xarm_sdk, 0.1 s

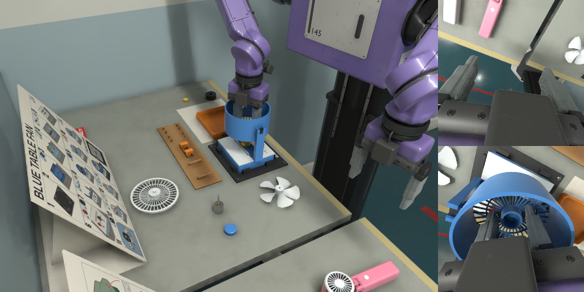R 371 -66 117, 0 0 -100, 38 -93 0, 42. L 410 334 207, 0 0 -100, 0 -100 0, 94. Base. Camera 945 518 668, -50 -61 -61, -77 63 0
right.set_servo_cartesian([371.0, -65.5, 117.3, -179.8, -0.2, 22.2])
right.set_gripper_position(378)
left.set_servo_cartesian([410.1, 334.4, 206.9, -179.9, 0.2, 0.2])
left.set_gripper_position(850)
base.move(0.0, 0.0, 0.0)

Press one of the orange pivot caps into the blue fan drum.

right.set_servo_cartesian([371.2, -65.3, 155.7, -179.9, 0.1, 22.4])
left.set_servo_cartesian([410.1, 334.4, 206.8, -179.9, 0.2, 0.2])
base.move(-0.1, 0.0, 0.0)
